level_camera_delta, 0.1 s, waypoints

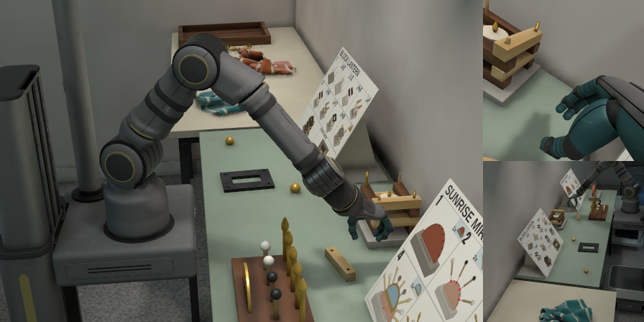R 240 741 1226, -1 95 30, 100 -1 6, 35, tips 13 16 104, 17 63 105, 3 63 105. Base. Camera 836, -1 42 91, 100 3 0

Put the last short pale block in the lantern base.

R469515482501477501499t500500500m500500500 B500499500
